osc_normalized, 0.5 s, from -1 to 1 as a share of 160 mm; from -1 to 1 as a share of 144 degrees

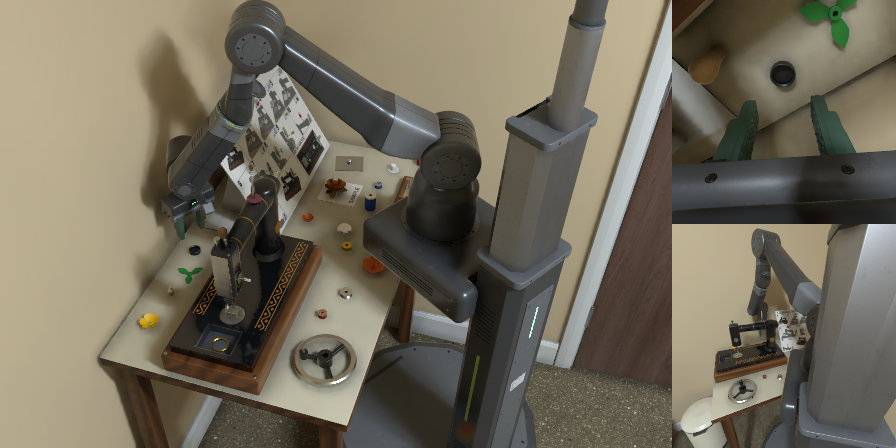R 492 372 75, 13 1 -99, -5 100 0, 44. Base. Camera -706 918 1231, 58 -47 -67, -64 -77 0

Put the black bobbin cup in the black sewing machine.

[-0.018, -0.002, -0.208, 0.000, 0.000, 0.000, 0.19, 0.000, 0.000, 0.000]
